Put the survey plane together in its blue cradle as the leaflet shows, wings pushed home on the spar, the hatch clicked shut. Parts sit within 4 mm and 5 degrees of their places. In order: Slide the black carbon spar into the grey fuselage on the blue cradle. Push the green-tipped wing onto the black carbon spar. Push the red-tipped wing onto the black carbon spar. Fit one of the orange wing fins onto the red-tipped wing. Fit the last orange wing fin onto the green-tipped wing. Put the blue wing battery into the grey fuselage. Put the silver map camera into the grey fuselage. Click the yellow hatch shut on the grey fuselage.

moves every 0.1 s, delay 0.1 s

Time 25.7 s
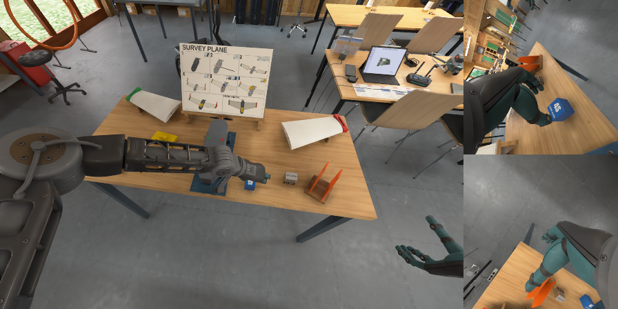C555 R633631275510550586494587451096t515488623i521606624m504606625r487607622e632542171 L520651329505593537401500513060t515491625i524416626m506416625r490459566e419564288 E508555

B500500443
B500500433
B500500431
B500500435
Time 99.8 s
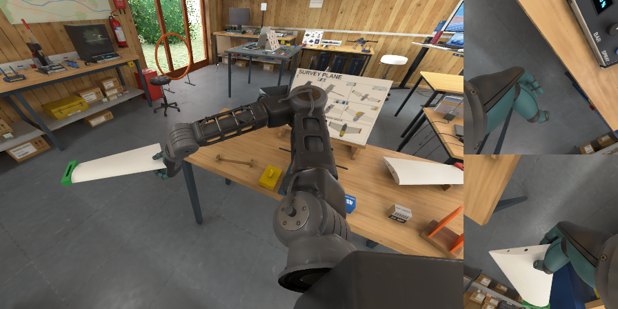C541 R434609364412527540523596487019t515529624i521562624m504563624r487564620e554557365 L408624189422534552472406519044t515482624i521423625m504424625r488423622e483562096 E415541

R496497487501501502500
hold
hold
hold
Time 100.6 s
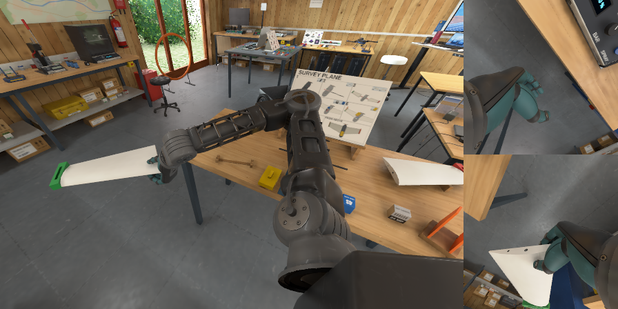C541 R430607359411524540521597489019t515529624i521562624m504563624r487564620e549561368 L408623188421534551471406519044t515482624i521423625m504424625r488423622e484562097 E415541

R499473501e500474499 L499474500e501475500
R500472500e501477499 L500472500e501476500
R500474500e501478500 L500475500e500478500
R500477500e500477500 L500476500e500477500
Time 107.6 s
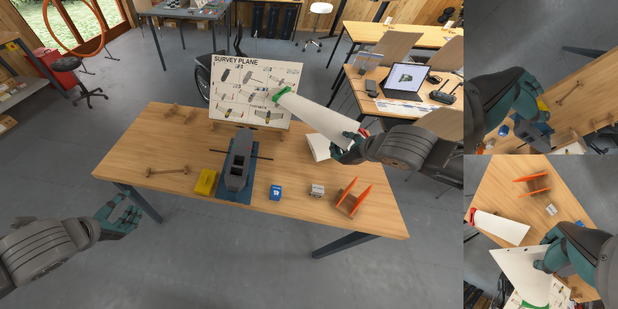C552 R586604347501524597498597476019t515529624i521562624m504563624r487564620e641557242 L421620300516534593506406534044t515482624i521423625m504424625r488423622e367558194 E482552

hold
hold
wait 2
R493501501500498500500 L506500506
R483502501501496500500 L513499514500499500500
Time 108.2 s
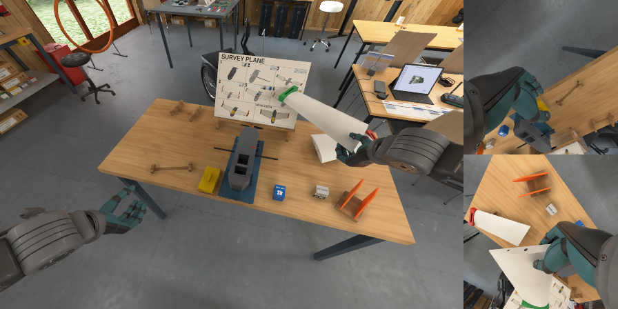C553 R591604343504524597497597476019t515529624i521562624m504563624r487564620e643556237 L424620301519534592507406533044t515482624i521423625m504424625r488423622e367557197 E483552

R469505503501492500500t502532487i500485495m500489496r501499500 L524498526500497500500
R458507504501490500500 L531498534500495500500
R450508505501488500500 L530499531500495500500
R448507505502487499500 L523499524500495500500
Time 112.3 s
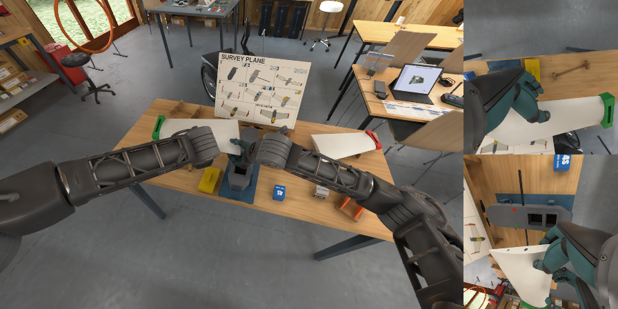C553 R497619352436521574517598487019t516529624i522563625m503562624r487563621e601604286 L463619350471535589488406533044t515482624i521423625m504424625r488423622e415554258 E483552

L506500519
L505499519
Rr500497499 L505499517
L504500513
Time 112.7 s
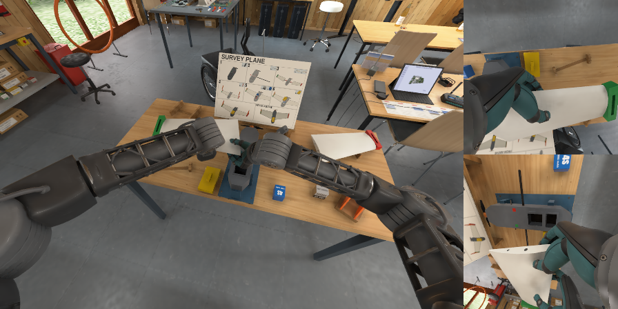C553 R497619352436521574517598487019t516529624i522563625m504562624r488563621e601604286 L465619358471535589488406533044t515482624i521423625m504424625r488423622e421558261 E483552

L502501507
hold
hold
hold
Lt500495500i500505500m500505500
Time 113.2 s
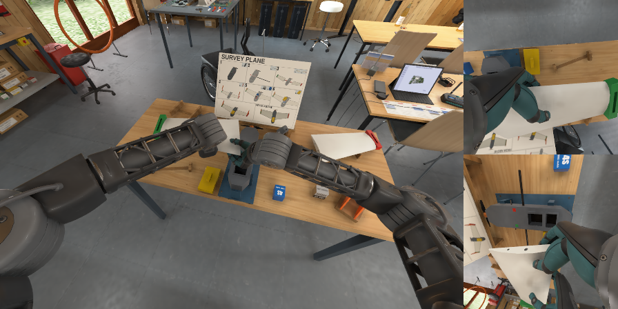C553 R497619352436521574517598487019t516529624i522563625m504562624r488563621e601604286 L466619360471535589488406533044t515482624i521423625m504424625r488423622e424559262 E483552

hold
Lm500505500
Lt500497500i500504500m500505500
Lt500497500i500504500m500505500
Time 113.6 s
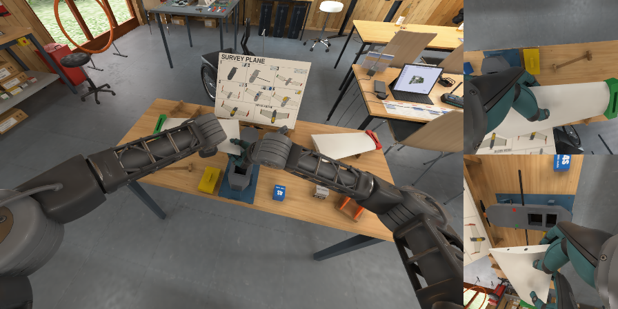C553 R497619352436521574517598487019t516529624i522563625m504562624r488563621e601604286 L466619360471535589488406533034t515478624i521428625m504429625r488423622e424559262 E483552

Lt500497500i500504500m500505500
Lt500497500i500504500m500505500
Lt500496500i500504500m500505500
Li500504500m500499500
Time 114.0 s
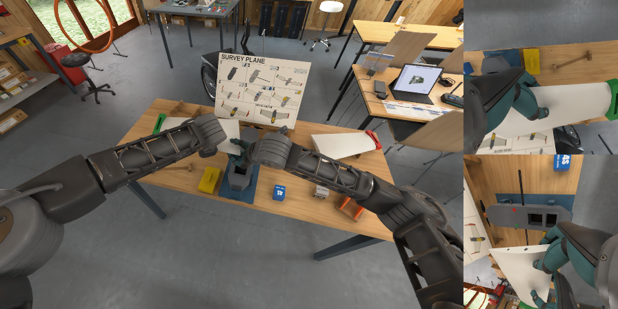C553 R497619352436520574517598487019t516529624i522563625m504562624r488562621e601604286 L466619360471535589488406533025t515474624i521434625m504435625r488423622e424559262 E483552

Lt500496500i500504500m500498500
Lt500501500i501500500m500501500
Lt500493498i500504499m500505499r500501500
Lt501485496i499509497m500507498r500502500
Lt502479493i499512496m500507497r500503499
Lt502481494r500503499
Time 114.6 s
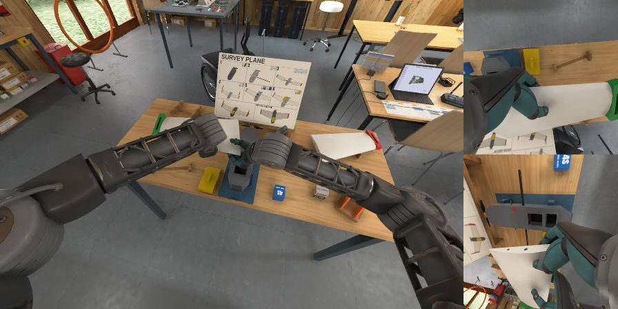C553 R497619352436520574517598487019t516529624i522563625m504562624r488562621e601604286 L466619360471535589488406533020t515471624i521436625m504436626r488424622e424559262 E483552

Lt502481494i500512496m501508497r500503500
Lr500501500
Lr500501500
Lr500501500
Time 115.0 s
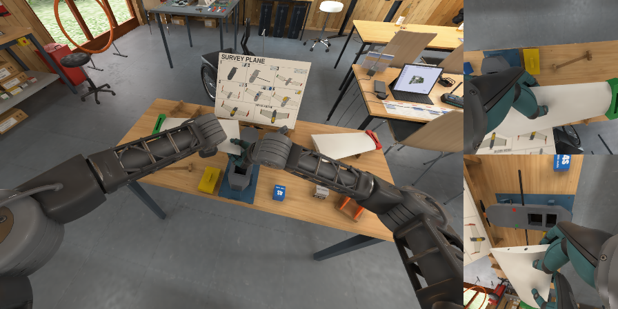C553 R497619352436521574517598487018t516529624i522563625m504562624r488562621e601604286 L466619360471534589488406532019t515470624i521437625m504436625r488427621e424559262 E483552

Rt500525491i499488496m501492497
Rt500509498i499496499m500497499r500499500
Rt500499500i500501500m500501500r500501500
Rt500497500i501503500m500503500r500504500 Lr500502500
Rt500496499i501505500m500505500r500506500
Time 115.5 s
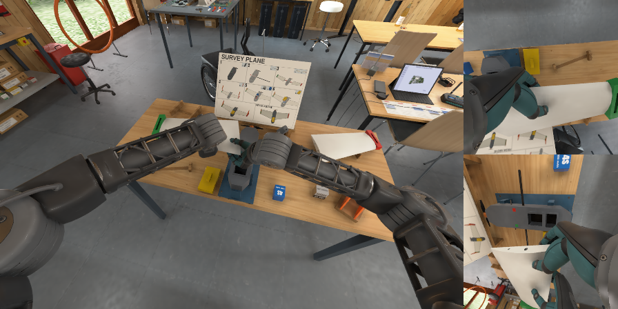C553 R497619352436520574517598487021t517527625i521563625m504562624r488562621e601604286 L466619360471534589488406532019t515470624i521437625m504436625r488428621e424559262 E483552

Rt499489499i500513500m500512500r500512500
Rt499491500i499509501m500510501r500510501 Lr500502500
Rt499495501
Rt499500500
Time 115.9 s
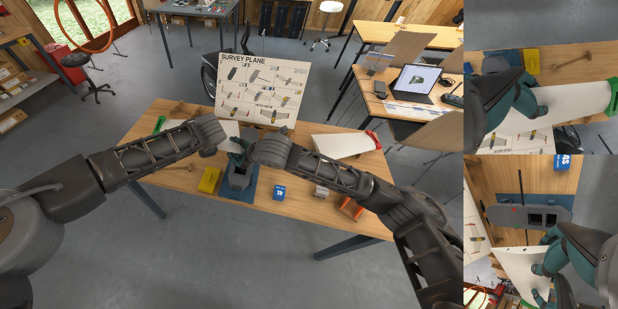C553 R497619352436520574517598487041t516518624i522574625m504573625r488573621e601604285 L466619360471535589488406533019t515470624i521437625m504436625r488430621e424559262 E483552

Rr500501500 Li499511497r500502500
hold
hold
Lm500507498r500502500
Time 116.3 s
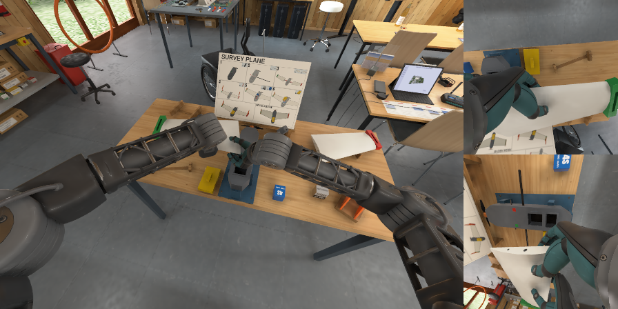C553 R497619352436520574517598487042t515518624i521575626m504575625r488576622e601604285 L466619360471535589488406533019t515470624i521437625m504437625r488432621e424559262 E483552

hold
R500500499
R498500492
R496500484 Lr500502500
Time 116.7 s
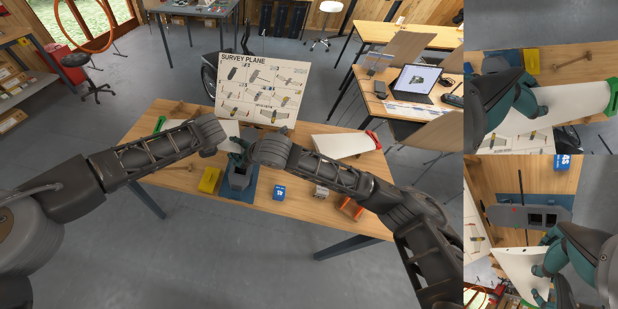C553 R497618351436520574517598487042t515518624i521575626m504575625r488576622e601604285 L466619360471535589488406533019t515471624i521437625m504437625r488434621e424559262 E483552

R493500472
R491500464
R491500467
R493500476
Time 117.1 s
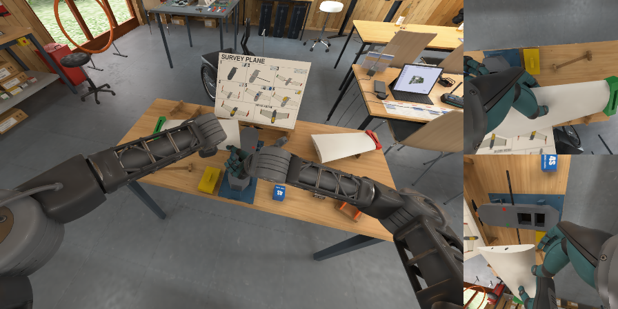C553 R494619339436520574517598488042t515518624i521575626m504575625r488576622e601605285 L466619360471535589488406533018t516471624i521437625m504437625r488435621e424559262 E483552

R496499488
hold
hold
hold
R508499500499502500500t500503500i500497499m500499500r500498500
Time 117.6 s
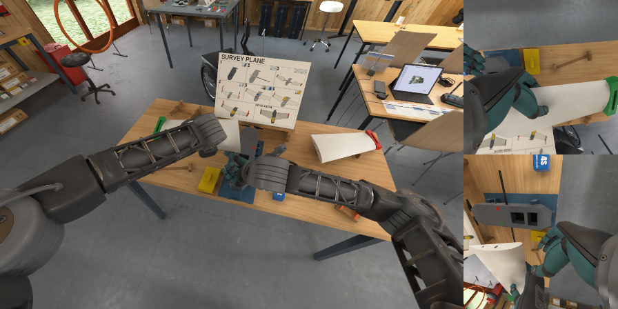C553 R493619335436520574517598487042t515518624i521575626m504575625r488576622e600606285 L466619360471535589488406533018t516471624i521437625m504437625r488435621e424559262 E483552

R518497498498504501500t501512498i500492498m500497499
R534494497496507501500t500505500i500497500m500499500
R546492496494510501500t501513498i500493499m500496499
R554491496493511501500t500495501i500504501m500500501
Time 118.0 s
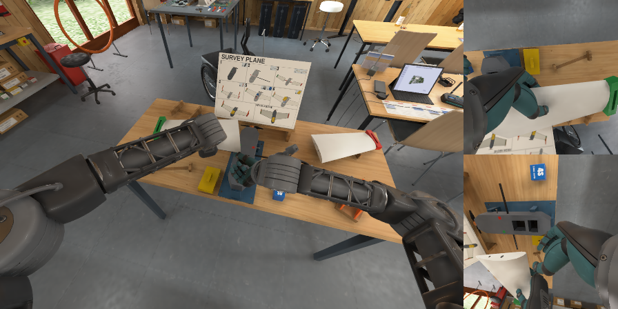C553 R502617334441523577515597483031t515526623i521570625m504573625r488574622e606604282 L466619360471535589488406533018t516471624i521437625m504437625r488435621e424559262 E483552

R556491497493512501500 Lm500506498r500502499
R557491499494512501500
R556491500495512501500m500501500
R554493502495511501500
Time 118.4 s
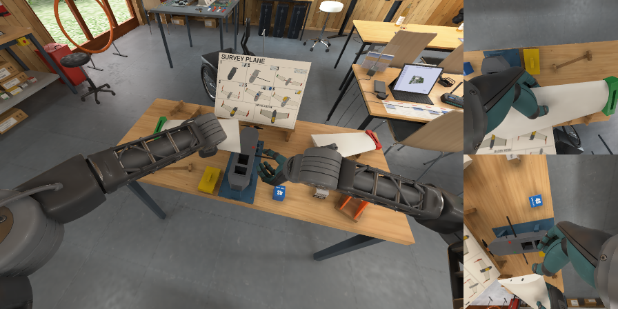C553 R525613333454529584509596472036t515522624i521573625m504573626r488574622e622595273 L466619360471535589488406533018t516471624i521437625m504437625r488436621e424559262 E483552

R551494504496511501500
R540496505497509501500
R528497504498506500500
R521498504498504500500
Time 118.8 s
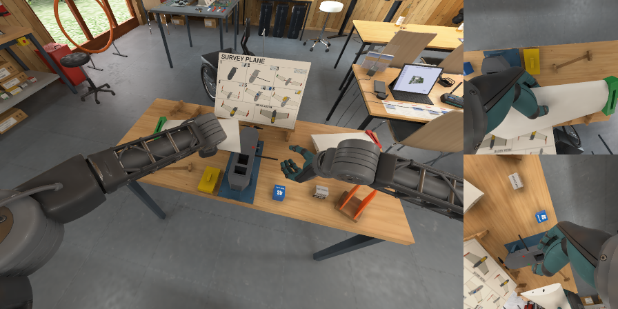C553 R544612335465533588503594466037t515521624i521573625m504573625r488574622e634581260 L466619360471535589488406533018t516471624i521437625m504437625r488436621e424559262 E483552

R523498504498505500500
R535498506498507500500
R546499509498509499500
R553499511498511499500
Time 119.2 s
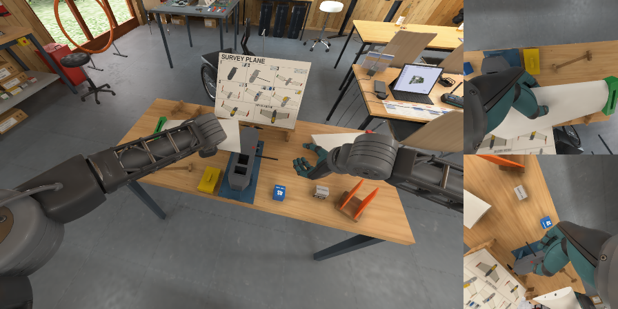C553 R556611337472535589500593464037t515521624i521573625m504573625r488574622e638573254 L466619360471535589488406533018t516471624i521437625m504437625r488436621e424559262 E483552

R554501512499511499500
R555503513499511498500
R555505514500510498500e503482480
R555506514500510498500
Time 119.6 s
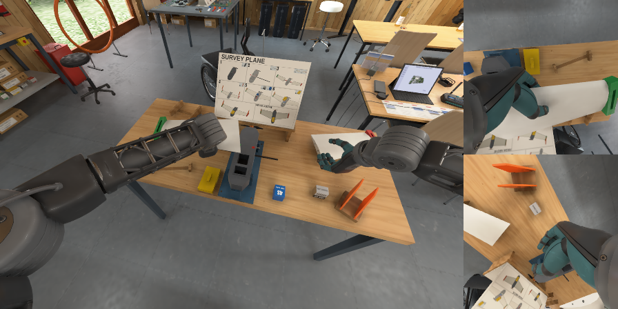C553 R579612342487537592497592462037t515521624i521573625m504573625r488574622e641561243 L466619360471535589488406533018t516471624i521437625m504437625r488436621e424559262 E483552

R554506515500510498500 Lt500480494
R554507515500511498500
R554507515500511498500
R554507514501510497500
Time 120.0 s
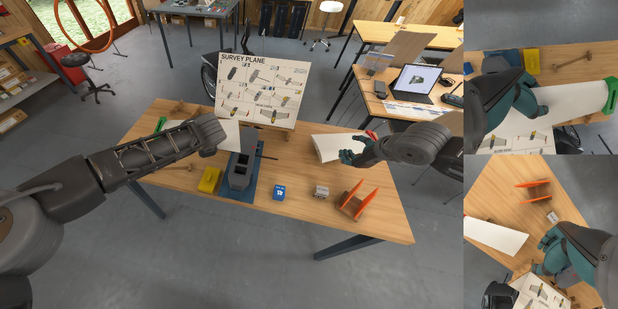C553 R602613348501537593493593463037t515521624i521573625m504573625r488574622e642555237 L466618359471535589488406533018t516471624i521437625m504437625r488436621e424558260 E483552

R553509515501510497500
R552514516500510497500
R549520517500510498500
R543530517501508498500
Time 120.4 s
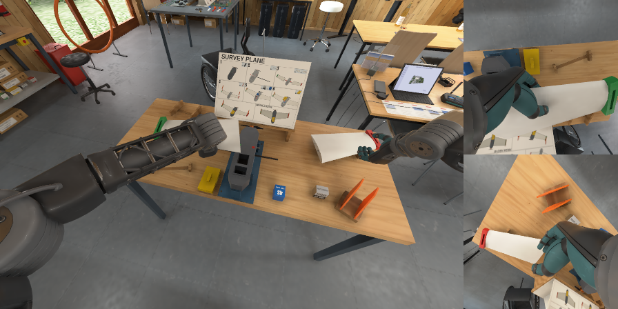C553 R624618354515536592492593465037t515521624i521573625m504573625r488574622e642555237 L466618359471535589488406533018t516471624i521437625m504437625r488436621e424558260 E483552

R536539517501506498500
R527546517500505499500
R519551516500504499500
R513554515
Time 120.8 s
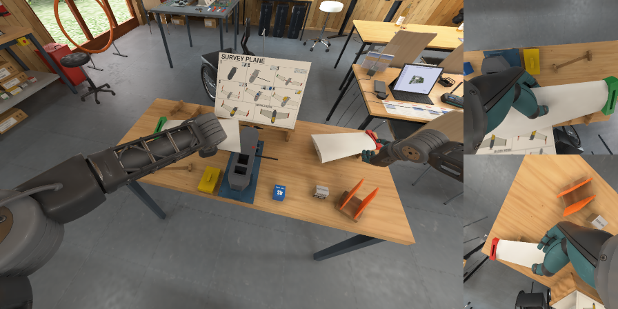C553 R638634361523536591490593466037t515521624i521573625m504573625r488574622e642563244 L466619359471535589488406533018t516471624i521437625m504437625r488436621e424558260 E483552

R510556514501501499500
R509555514
R508552513500501499500
R506540510
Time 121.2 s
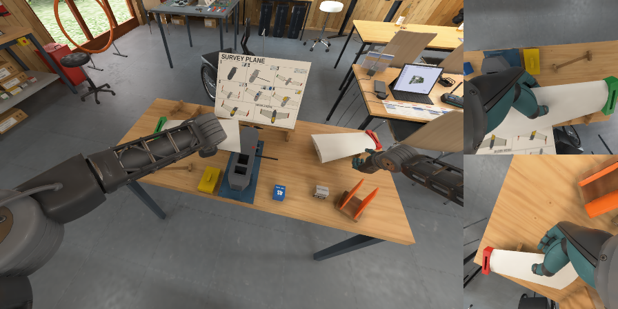C553 R643656367525534591491594467037t515521624i521573625m504573625r488574622e639576252 L466619359470535589488406533018t516471624i521437625m504437625r488436621e424558260 E483552

R503527507500501500500
R502513504
hold
R500500500
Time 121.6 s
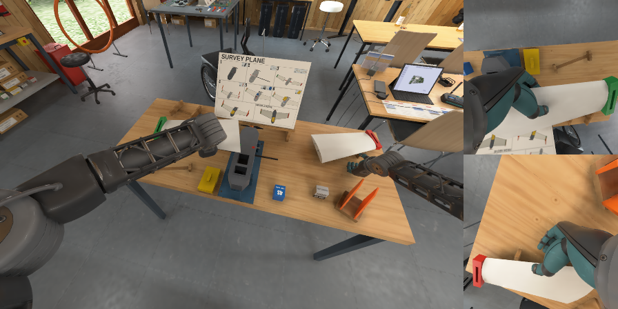C553 R644665370526534590490594467037t515521624i521573625m504573625r488574622e636586257 L466618359470535589488406533018t516471624i521437625m504437625r488436621e424558260 E483552

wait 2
R498500506 Lt499480493r500501500
R495501513501500500500
R493501520501500501500
R493501522
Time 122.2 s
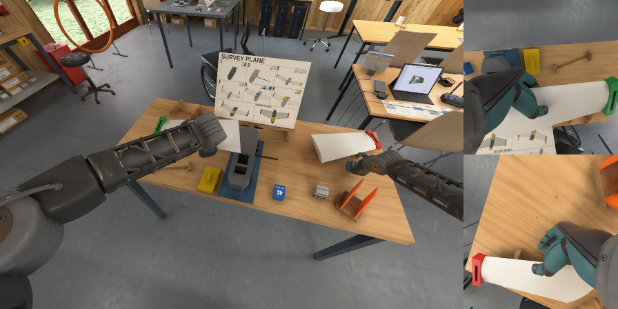C553 R643666372526534590490594467037t515521624i521573625m504573625r488574622e634587258 L466619359470535589488406533018t515471624i521437625m504437625r488435621e424558260 E483552

R494501522
R494502520
R494503519e486509516
R494502519e486508516 Le500496501
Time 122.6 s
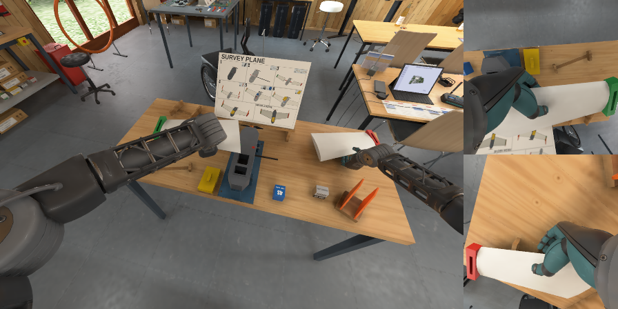C553 R641666381526534590490594468037t515521624i521573625m504573625r488574622e629594264 L466619359470535589488406533018t515471624i521437625m504437625r488435621e424558260 E483552

R495501518501500500500
R496502514
R498502508
R499500503 L500500500
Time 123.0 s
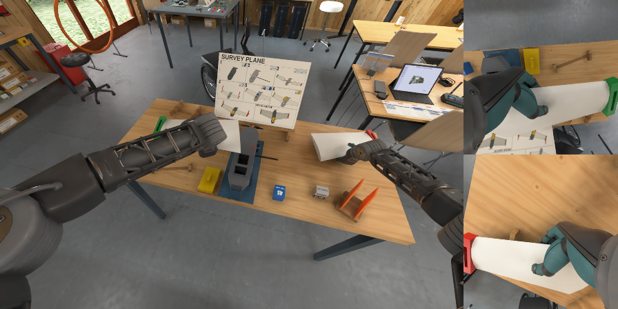C553 R639667388525533591490594468037t515521624i521573625m504573625r488574622e624597269 L466619359470535589488406532018t515471624i521437625m504437625r488435621e425558260 E483552

hold
hold
hold
Rt500504500i500495500m500495500r500495500
hold
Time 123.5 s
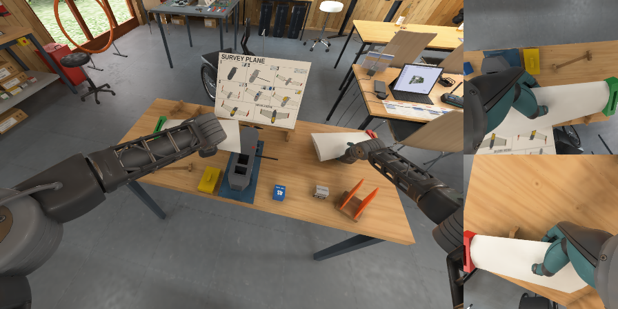C553 R638667388526533591490594468037t515521624i521573625m504573625r488574622e623598270 L466619359471535589488406533018t515471624i521437625m504437625r488435621e425558260 E483552

Rt500504500i500495500m500495500r500495500
Rt500503500i500495500m500495500r500499500
R500500500t499503500i500495500m500495500
Rt499503500i500495500m500495500r500501500
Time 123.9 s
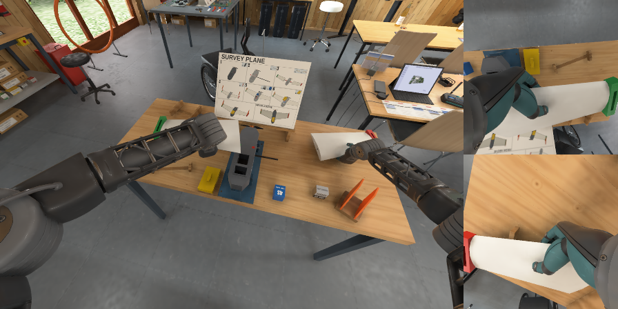C553 R639667388526533591490594468026t516526624i521566626m504567626r488569622e623598270 L466619359471535589488406533018t515471624i521437625m504437625r488435621e425558260 E483552

Rt500503500i500494500m500494500
Rt500499500i500499500m500499500r500499500
Rt501508498i500496498m500498498
Rt502517495i500493497m500497498r500497499
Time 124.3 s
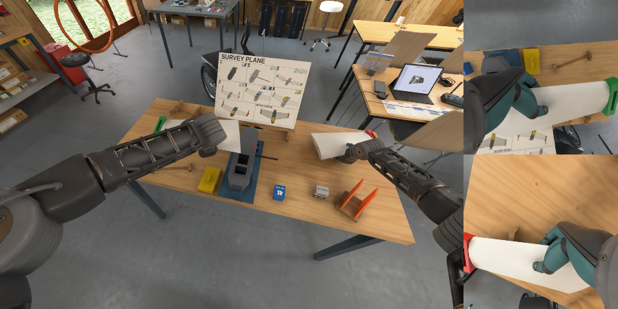C553 R638667388526533591490594468022t515526624i521563626m504563626r488569622e623598270 L466619359471535589488406533018t515471624i521437625m504437625r488435621e425558260 E483552

Rt502522493i499489496m500494497r500497499
Rt502520494r500497499
Ri499488496m500493497
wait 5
Lt501480493
hold
R500497500
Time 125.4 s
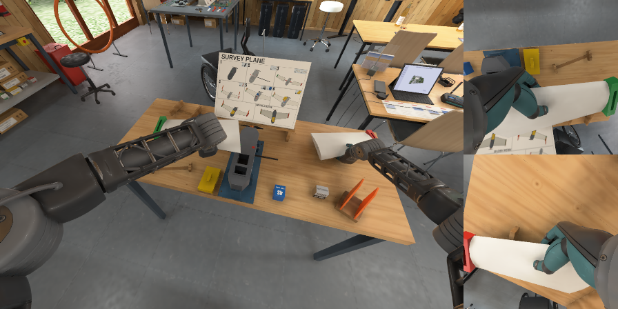C553 R639667388526533591490594468019t515529624i520563625m504563625r488566621e623598270 L466619359471535589488406533018t515470624i521437625m504437625r488435621e425558260 E483552

R500492500
R500485500
R500480500
R500479501
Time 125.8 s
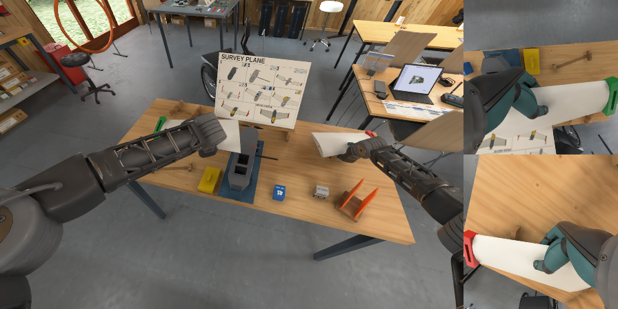C553 R639663388526533591490594468018t515529624i520562625m504563625r488565621e624596270 L466619359471535589488406533018t515470624i521437625m504437625r488435621e425558260 E483552

R500482501
R500487501
hold
R500498500
